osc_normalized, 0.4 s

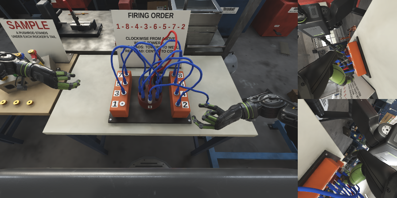R 319 -203 972, 57 77 -30, -82 52 -24, 46, tips 15 16 124, 23 78 125, 6 77 125, -10 40 66, -21 39 60. L 472 340 1001, 55 -67 -50, 77 64 0, 40, tips 15 -19 125, 24 -74 125, 6 -74 126, -10 -40 66, -22 -40 59. Base. Head 0 57. Camera 91 0 1428, 54 0 -84, 0 -100 0

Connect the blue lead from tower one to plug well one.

[0.157, -0.474, -0.102, -0.143, -0.017, 0.362, 0.05, 0.000, 0.000, 0.000, 0.000, 0.000, 0.000, 0.000, 0.000, 0.000, 0.000, 0.000, 0.000, 0.000, 0.000, 0.000, 0.001, -0.002, 0.000, 0.000, 0.000, 0.000, 0.16, 0.000, 0.000, 0.000, 0.000, 0.000, 0.000, 0.000, 0.000, 0.000, 0.000, 0.000, 0.000, 0.000, 0.000, 0.000, 0.000, 0.000, 0.000, 0.000, 0.000]
